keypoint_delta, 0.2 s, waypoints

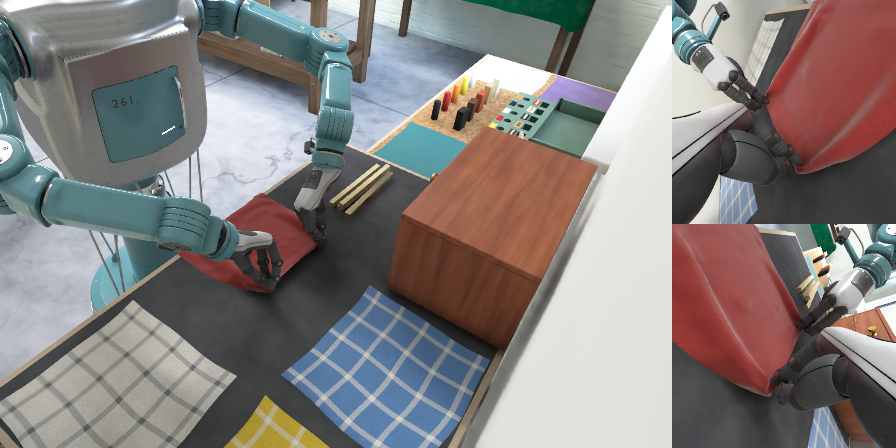R -87 658 567, 30 94 -19, 58 -2 82, 0, tips 13 46 123, 23 51 126, 4 45 125. L 8 660 701, 28 93 -22, 59 1 81, 0, tips 13 -50 122, 23 -53 127, 3 -46 125. Base. Camera 687, 4 67 74, 100 -6 0

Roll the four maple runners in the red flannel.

R513510491502498496502499496t507533480i495472484m501489493 L513510490503498501503498501t506470482i494531484m502513492 B500500500
